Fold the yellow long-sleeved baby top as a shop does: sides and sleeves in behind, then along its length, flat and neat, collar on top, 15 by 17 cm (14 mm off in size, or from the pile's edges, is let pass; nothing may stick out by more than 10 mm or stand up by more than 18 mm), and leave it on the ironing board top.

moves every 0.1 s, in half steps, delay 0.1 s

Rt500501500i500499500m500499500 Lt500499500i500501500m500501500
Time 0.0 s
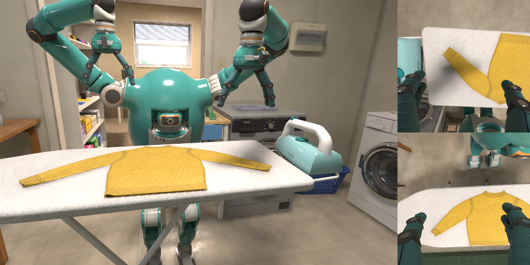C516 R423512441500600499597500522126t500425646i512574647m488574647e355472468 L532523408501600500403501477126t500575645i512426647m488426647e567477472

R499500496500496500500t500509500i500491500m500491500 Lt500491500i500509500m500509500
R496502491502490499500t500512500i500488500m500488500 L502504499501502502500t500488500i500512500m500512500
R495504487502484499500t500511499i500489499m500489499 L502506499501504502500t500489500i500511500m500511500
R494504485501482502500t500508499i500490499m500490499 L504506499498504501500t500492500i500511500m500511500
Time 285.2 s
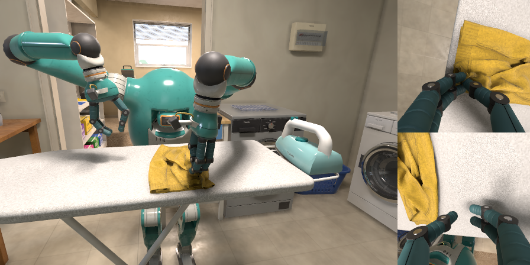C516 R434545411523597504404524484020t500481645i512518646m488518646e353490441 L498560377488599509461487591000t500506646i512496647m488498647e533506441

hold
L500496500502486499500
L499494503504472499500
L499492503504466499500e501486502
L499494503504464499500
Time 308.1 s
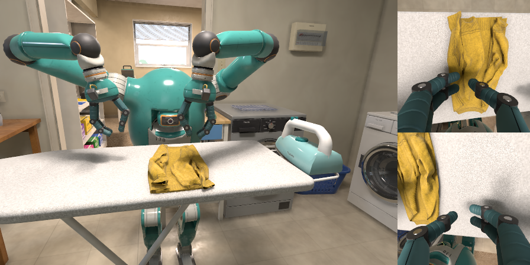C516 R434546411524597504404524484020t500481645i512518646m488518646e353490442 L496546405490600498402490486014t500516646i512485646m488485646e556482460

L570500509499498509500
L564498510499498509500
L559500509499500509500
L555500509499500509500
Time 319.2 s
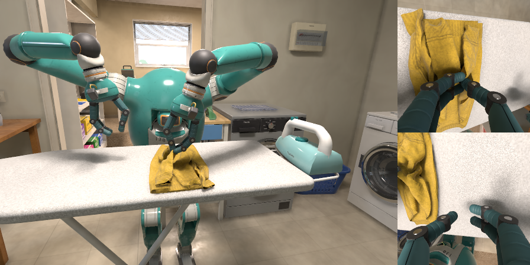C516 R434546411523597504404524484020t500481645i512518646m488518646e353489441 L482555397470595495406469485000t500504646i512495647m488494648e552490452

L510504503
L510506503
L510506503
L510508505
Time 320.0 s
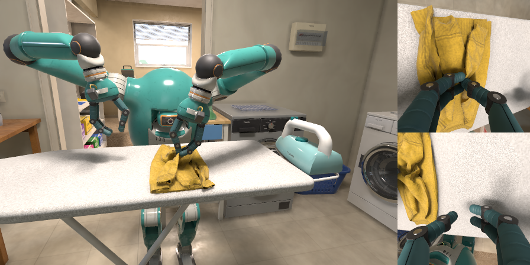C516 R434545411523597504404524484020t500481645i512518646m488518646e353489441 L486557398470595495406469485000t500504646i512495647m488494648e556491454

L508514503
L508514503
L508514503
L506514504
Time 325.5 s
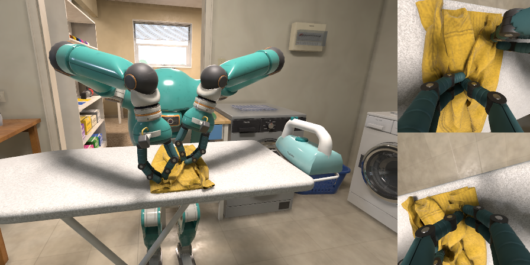C516 R474565376515599503401515498000t500492645i512506647m488508646e404496416 L490564400470595495406469485000t500504646i512495647m488494648e559493455

Rt500505500i500495499m500495500
Rt500506500i500495499m500495500
Rt500507497i500493497m500496498
Rt500518490i500483492m500487493
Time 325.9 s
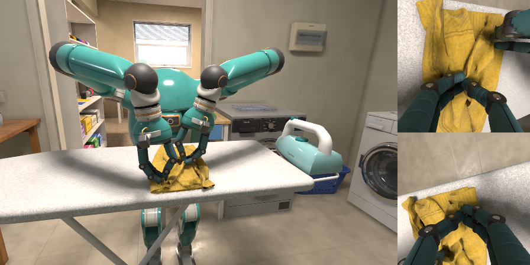C516 R474565376515599503401515498000t500493647i512506649m488504648e404496416 L490564400470595495406469485000t500504646i512495647m488494648e559493455

Rt500527483i500476487m500480489
R500502500t500529481i500474485m500478488
Rt500527483m500480489
R502502499i500475486
R502502499
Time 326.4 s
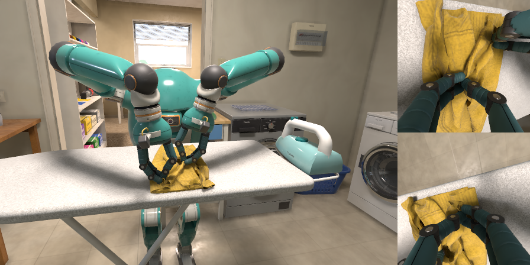C516 R474565376515599503401515498000t500496645i512504648m488501646e404496416 L490564400470595495406469485000t500504646i512495647m488494648e559493455

hold
hold
R500502500
hold
hold
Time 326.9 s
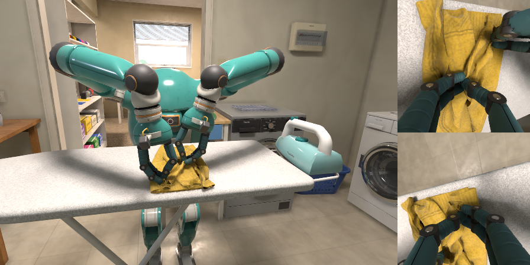C516 R474566376515599503401515498000t500496645i512504648m488501646e405497416 L490564400470595495406469485000t500504646i512495647m488494648e559493455

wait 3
R500496500499496498500
R500494500499494496500
R502494499499492496500
R501494497499492498500
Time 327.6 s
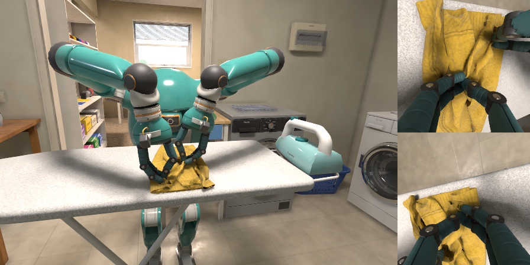C516 R475565376517599503402517495000t500496645i512504648m488501646e404497416 L490564400470595495406469485000t500504646i512495647m488494648e559493455

R501494497499492498500
R501494497499492496500
R501494497499492496500
R500496496499492496500
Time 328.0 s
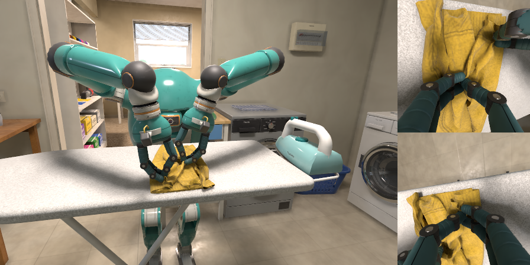C516 R475564376518598503402519490000t500496645i512504648m488501646e403497416 L490564400470595495406469485000t500504646i512495647m488494648e559493455

R502498495499492496500
R504498494499492496500
R504498494499492496500
R504498494499492496500
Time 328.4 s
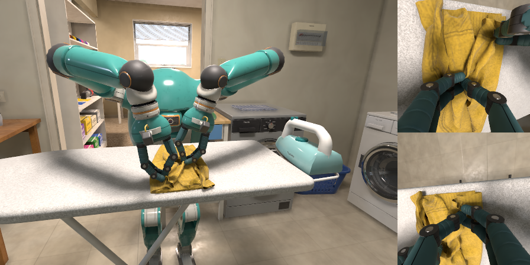C516 R475563375521598503404521484000t500496645i512504648m488501646e403498416 L490564400470595495406469485000t500504646i512495647m488494648e559493455

R506498493499492496500
R508500493499492496500
R506500493499492496500
R506500493499492496500
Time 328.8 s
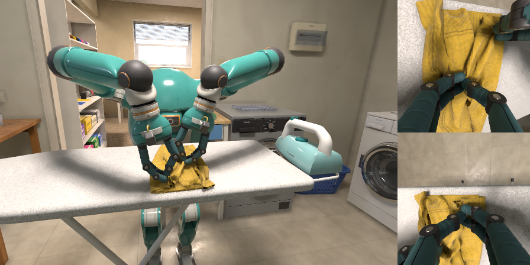C516 R477563373524597503406524477000t500496645i512503648m488501646e403499415 L490564400470595495406469485000t500504646i512495647m488494648e559493455

R506500493499492496500
R505500496499492498500
hold
hold
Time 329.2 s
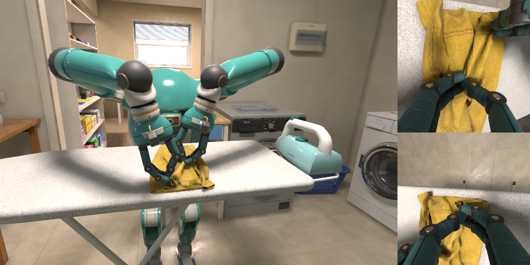C516 R478563372525597504408525471000t500496645i512503648m488501646e404500415 L490564400470595495406469485000t500504646i512495647m488494648e559493455

hold
R499500498 L500502500t500475484i500519490m500521489
L502504499t500489492i500508495m500509494
L504502500t500507498i500495499m500495498
Lt500513499i500490500m500490499
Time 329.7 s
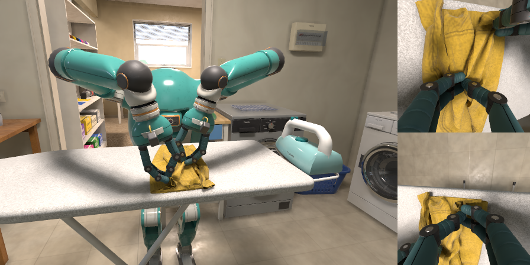C516 R478563372525597504408525471000t500496645i512503648m488501646e404500415 L490564400470595495406469485000t500504646i512495647m488494647e559494455

L504496500t500514501i500488501m500489501
L504494500t500509501
L504494500t500503500i500497500m500497500
L504494500
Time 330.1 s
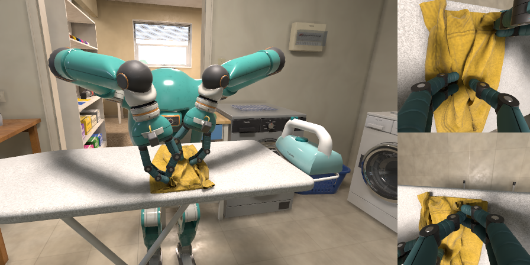C516 R478563372525597504408525471000t500496645i512503648m488501646e404500415 L491563400470595495406469485017t500518646i512483647m488484647e560494455

L504492500t500499500m500501500
L503490501
L503488501501500502500
L503488501
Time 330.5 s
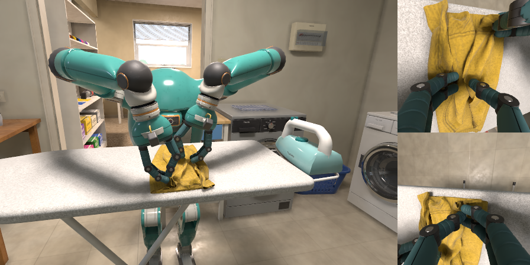C516 R478563372525597504408525471000t500496645i512503648m488501646e404500415 L491562400470595495406469485016t500517645i512484646m488484647e560493456

L506486500
L507486502
L510484503498500501500
L511484502
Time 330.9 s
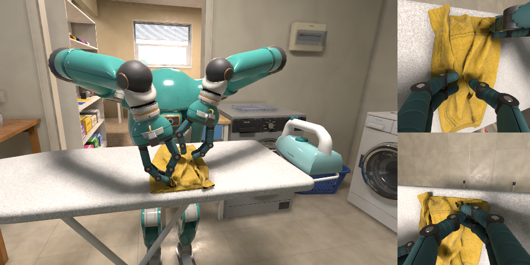C516 R478563372525597504408525471000t500496645i512503648m488501646e404500415 L493559400469595495406469485016t500517645i512484646m488484647e561492457

L515484501
L516484502501500502500
L521484505
L528484506
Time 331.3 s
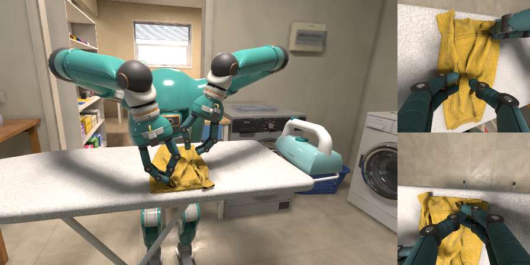C516 R478563372525597504408525471000t500496645i512503648m488501646e404500415 L496555401468595495407468485016t500517645i512484646m488484647e564491459

L533484507e519490521
L535486508
L538486509501500502500
L540488508
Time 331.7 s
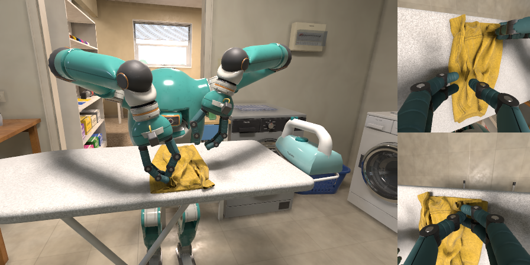C516 R478563372525597504408525471000t500496645i512503648m488501646e404500415 L503552402468595495407467485016t500517645i512484646m488484647e568490463

L537490507
L535492508
L533492507
L528492506498500501500
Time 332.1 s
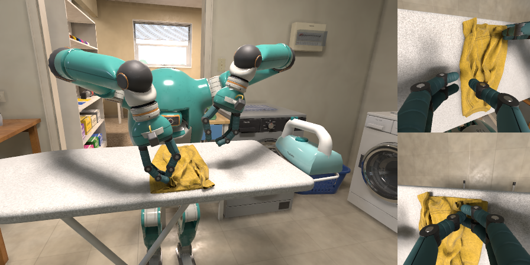C516 R478563372525597504408525471000t500496645i512503648m488501646e404500415 L511550404467594495407467485016t500517645i512484646m488484647e573490468

L517496504
hold
hold
hold
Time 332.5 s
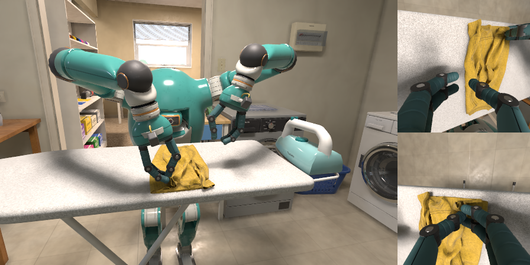C516 R478563372525597504408525471000t500496645i512503648m488501646e404500415 L514549405467594494407466485016t500517645i512484646m488484647e576491470

hold
R499500498
R496500495
R495500493
R495498493
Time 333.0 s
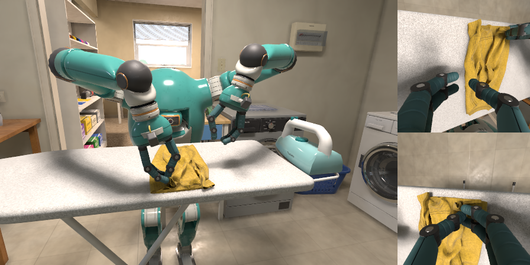C516 R478563372525597504408525471000t500496645i512503648m488501646e404501415 L514549405467594494407466485016t500517645i512484646m488484647e576491470

R496498495
R496500495
R495500493
R495500493
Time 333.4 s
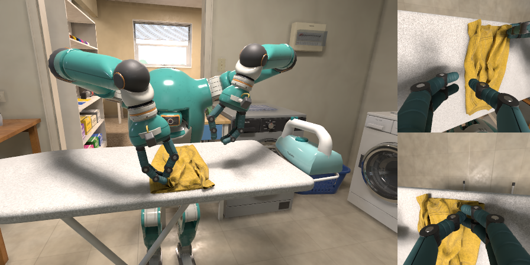C516 R477562370525597504408525471000t500496645i512503648m488501646e404501415 L514549405467594494407466485016t500517645i512484646m488484647e576491470

R496498495
R497498497
R497498497
hold
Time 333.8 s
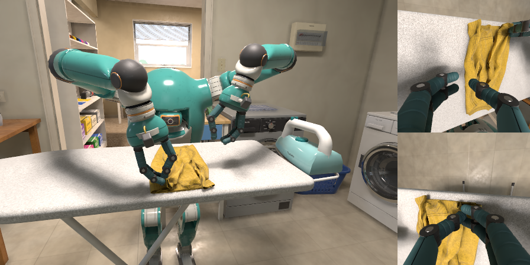C516 R476562369525597504408525471000t500496645i512503648m488501646e404501415 L514549405467594494407466485016t500517645i512484646m488484647e576491470

R499500498
hold
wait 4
R500502500499502503500
R501504502500504506500
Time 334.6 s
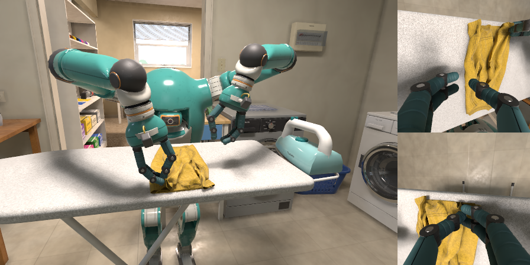C516 R475562369525597504407525471000t500496645i512503648m488501646e404501415 L514549405467594494407466485016t500517645i512484646m488484647e576491470

R501504504501506508500
R501504504499506509500
R501506504499504509500
R501506504499506509500
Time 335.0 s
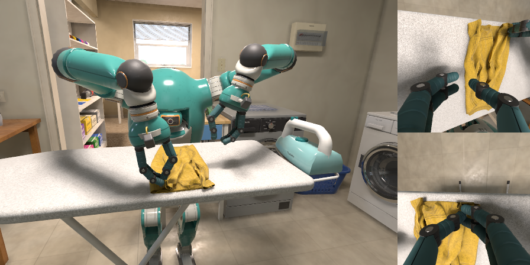C516 R476563369520598503405520475000t500496645i512503648m488501646e406500415 L514549405467594494407466485016t500517645i512484646m488484647e576491470

R501504502499506509500
R501504504499506509500
R503504503501506508500
R501504504501504508500
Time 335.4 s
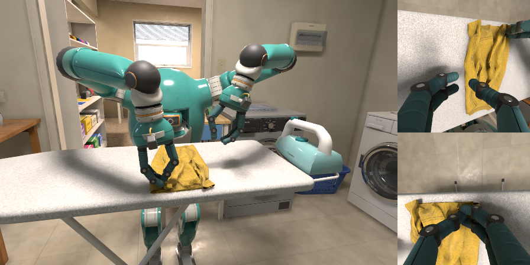C516 R476564370514599502403514479000t500496645i512503648m488501646e410500415 L514549405467594494407466485016t500517645i512484646m488484647e576491470

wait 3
Rm500481489
Rt500518489i500484491m500488493
Rt500500496i500501496m500504498
Rt500488500i500512499m500514501
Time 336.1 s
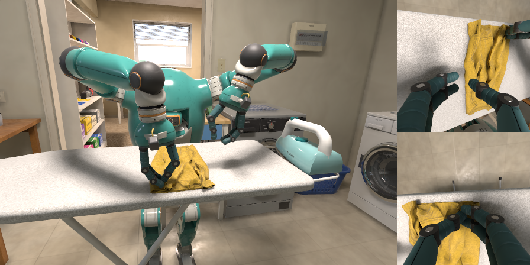C516 R476565371510599502403511480000t500496645i512503648m488501646e412500415 L514549405467594494407466485016t500517645i512484646m488484647e576491470

Rt500485501i500514499m500516501
Rt500486502i500513501
Rt500494501i500506501m500506501
Rt500499500i500501500
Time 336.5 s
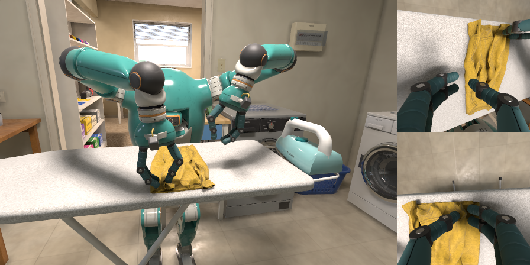C516 R476565371510599502402511480016t500482645i512516646m488515646e412500415 L514549405467594494407466485016t500517645i512484646m488484647e576491470

Rt500501500i500499500
Rm500499500
Rm500499500
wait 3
R500498500
R500494500499502498500
R500490500
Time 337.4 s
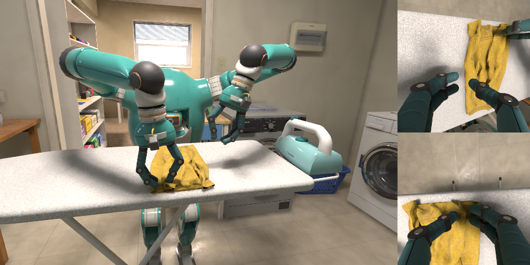C516 R476564371510599502402511480018t500482646i512517647m488517647e412500415 L514549405467594494407466485016t500517645i512484646m488484647e576491470

R500490500500500496500e495488504
R500488500502500495500e496492501
R497486499500502496500
R497486499500502496500
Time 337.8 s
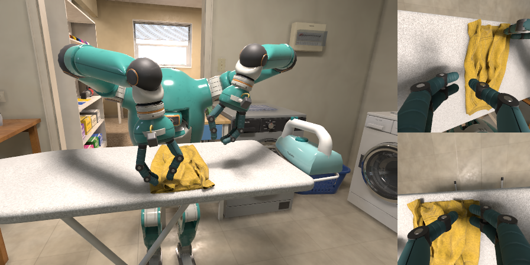C516 R476562371513599502403513481018t500482646i512517647m488517647e410498416 L514549405467594494407466485016t500517645i512484646m488484647e576491470

R498484501
R499482503500500496500
R497482503500500496500
R493484505500500496500
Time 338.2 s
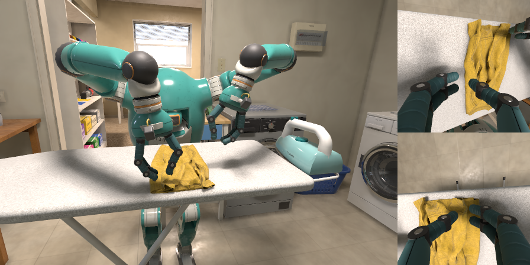C516 R476559371516599502403516482018t500482646i512517647m488517647e408497416 L514549405467594494407466485016t500517645i512484646m488484647e576491470

R488484507501502497500
R481484512503502497500
R473484519502500495500
R467484526500500496500
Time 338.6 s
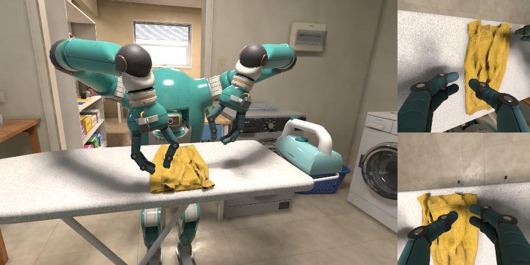C516 R473555372519598503403519483018t500482646i512517647m488517647e404495417 L514549405467594494407466485016t500517645i512484646m488484647e576491470

R460484530500502496500
R455484532
R451486534501500497500
R451488534502500495500
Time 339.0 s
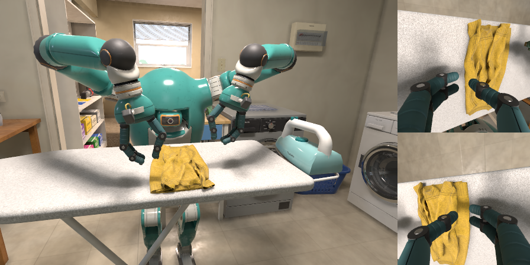C516 R465552378522597503404522484018t500482646i512517647m488517647e391492420 L514549405467594494407466485016t500517645i512484646m488484647e576491470

R453490533e439490526
R455490532503500497500e445492525
R460490530502500495500e450492526
R466492524e457498521
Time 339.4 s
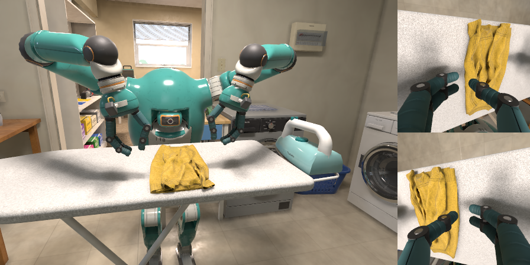C516 R456550385525597504405525484018t500482646i512517647m488517647e378490424 L514549405467594494407466485016t500517645i512484646m488484647e576491470

R480496514
R493500505
hold
hold
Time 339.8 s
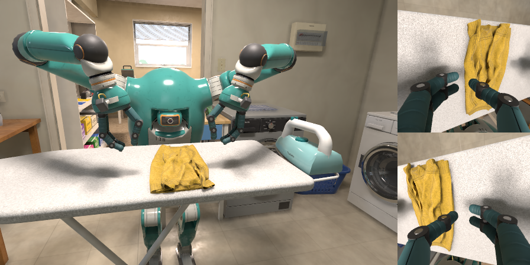C516 R450548389527596504405527484018t500482646i512517647m488517647e372490427 L514549405467594494407466485016t500517645i512484646m488484647e576491470

R507502506t500501500m500499500 L496500500501500497500t500504500i500496500m500495500
R513504512498498501500i500499500 L493502498502500495500t500513500i500488500m500487500
R519504516498496501500 L493504498504500494500t500520500i500480500m500479500
R522504517498494501500 L493506498504500494500t500525500i500475500m500475500
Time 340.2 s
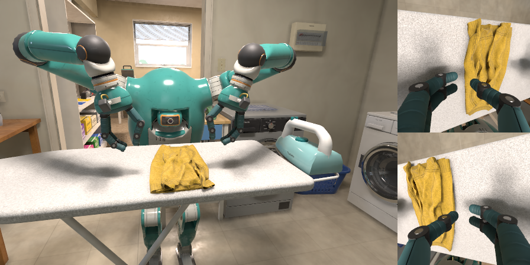C516 R451549390527596504405527484017t500482645i512517647m488516647e373490427 L513549405468595495406468485025t500522646i512479646m488479647e574490469

R522504517498494501500 L491506499503500492500t500526500i500473500m500473500
R522506519498494501500 L489506500503500490500t500525500i500474500m500475500
R523506521498494501500 L487506499503500492500m500483499
R525508520498494501500 L487508499503502492500
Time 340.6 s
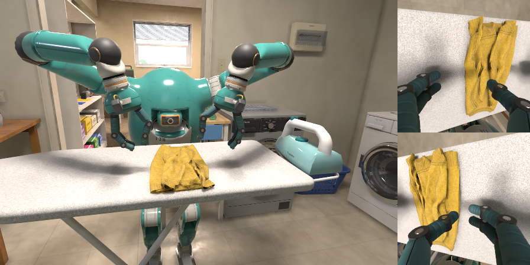C516 R456550394526596504406526479016t500483645i512516647m488516647e375489426 L512550405474596498405474484088t500553646i512448647m488448648e571489466

R525508520498494501500 L489508498503502492500
R525510520498494501500 L489508498503500492500
R523510521498494501500 L489510498502500493500
R522510519498494501500e518492497 L489510500501500491500
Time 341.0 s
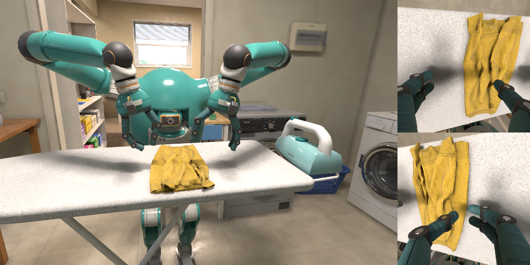C516 R461551398525597504406525475016t500483645i512516647m488516647e378489425 L509552404478598500404479484104t500561646i512440647m488440646e567489463

R521510515500494500500 L489510500503500492500
R519510516500496500500 L489510500504500494500e479492489
R518510512498498501500 L489512498502500495500e482492492
R514510509498498501500 L489510498500500496500e486498491
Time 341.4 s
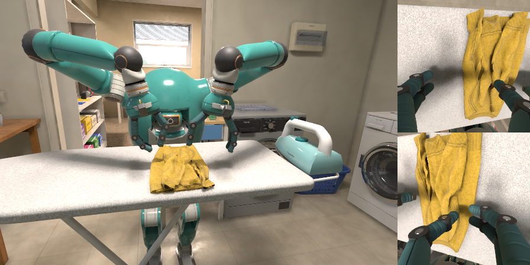C516 R466554403524597504408525471016t500483645i512516647m488516647e382488424 L507554404485599503402485484105t500561646i512439647m488440646e563488460

R514512508 L491510499
R511512506 L491510499501500497500
R508512503 L491512499
R507512502 L493512498
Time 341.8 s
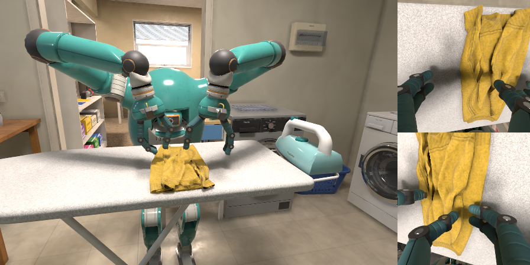C516 R469556404524597504408524470016t500483645i512516647m488516647e385488423 L505557404487599503402488484105t500561646i512439647m488440646e560488458

R508514503 L493512498
R508512503 L493510498
R505512502 L494510500
R504512500 L496510500
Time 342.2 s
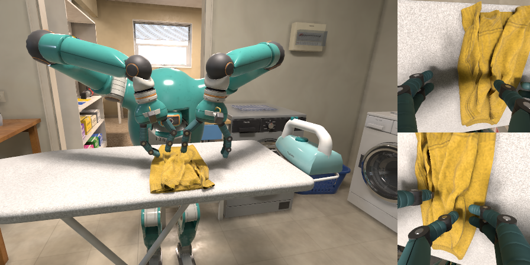C516 R470559405524597504408524470016t500483645i512516647m488516647e386489422 L503559404488599503402488484105t500561646i512439647m488440646e559489457

R504512500 L496510500
R503512501 L496508500
R503512501 L496508500
R503510501 L497508499
